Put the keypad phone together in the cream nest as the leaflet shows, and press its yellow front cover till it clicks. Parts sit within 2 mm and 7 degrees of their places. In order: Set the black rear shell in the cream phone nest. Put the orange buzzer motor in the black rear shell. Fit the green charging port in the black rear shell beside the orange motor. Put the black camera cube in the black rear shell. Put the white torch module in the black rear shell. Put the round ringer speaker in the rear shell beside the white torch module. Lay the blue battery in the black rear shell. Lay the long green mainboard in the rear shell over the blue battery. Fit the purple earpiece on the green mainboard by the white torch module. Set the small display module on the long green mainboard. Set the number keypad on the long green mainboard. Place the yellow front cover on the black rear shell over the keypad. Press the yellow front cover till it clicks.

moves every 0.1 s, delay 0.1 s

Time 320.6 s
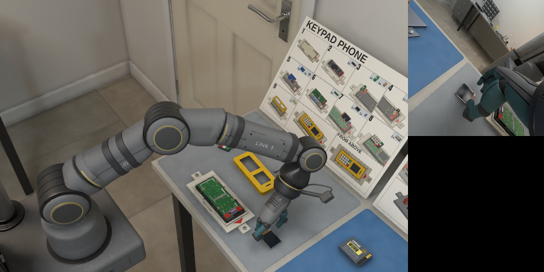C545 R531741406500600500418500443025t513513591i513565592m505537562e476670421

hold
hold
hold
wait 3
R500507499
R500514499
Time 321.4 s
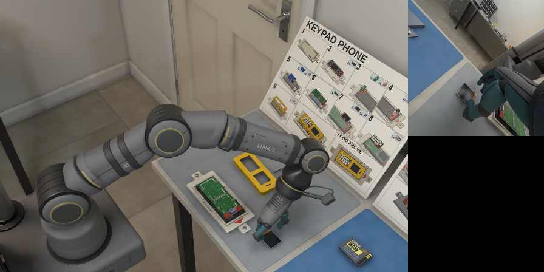C545 R531741406500600500417500444025t513513591i513565592m505537562e477670421

R500516499
R500513500
R500509500
R500506500
R500504500
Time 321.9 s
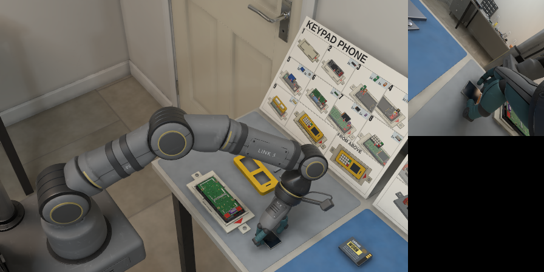C545 R531746406500600500417500443025t513513591i513565592m505537562e477672421

hold
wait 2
Rt500503500i500497500
Rt501505500i501495500
Ri501495500
Ri501495500
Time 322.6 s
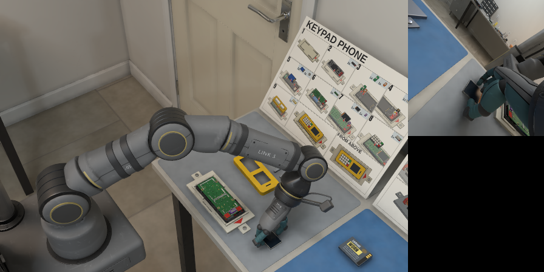C545 R531747406500600500417500444020t514517591i514562592m505537562e478673421

Ri500495500
Rt500498499i500498499
Rt499501499i500497498m500500498
Rt500502499m500500497
R500499500t500506499i501496499
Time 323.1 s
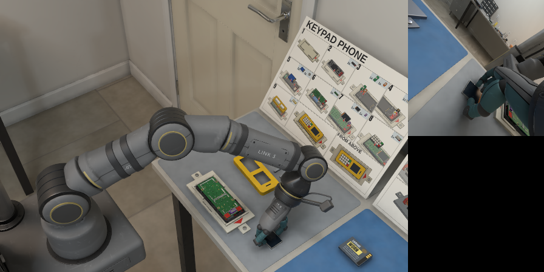C545 R531747406500600500417500443019t514517591i514560591m505537560e478673421

R500497500t500505499i501495499m500500497
R500493500
R499488501m500500497
R497482503
R491478508
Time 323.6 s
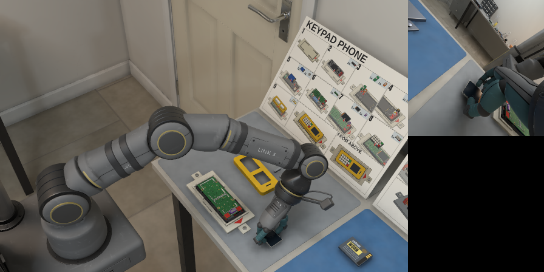C545 R531744406500600500417500444019t514517591i514560592m505537556e477671422

R485475514m500500498
R471476526499501499500
R457480538498501499500
R447491547498500499500m500501498
R445501548498500499500
